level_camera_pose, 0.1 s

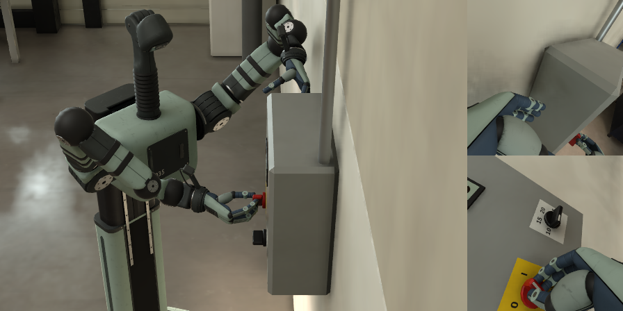R 30 1125 1491, 94 -21 26, 32 40 -86, 7, tips 15 30 104, 19 50 105, 4 50 104, -11 49 102. L 107 947 1655, -62 46 -64, -78 -30 54, 81, tips 13 10 103, 18 -89 104, 3 -89 105, -11 -90 102. Camera 2381, -1 56 83, 100 1 0
R507781623594479526532540414007t500500500i500500500m500500500r500500500 L527737664438546436422470554081t500500500i500500500m500500500r500500500

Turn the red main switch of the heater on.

R507782623594474521533559427000t502526487i498484492m500492496r501496499
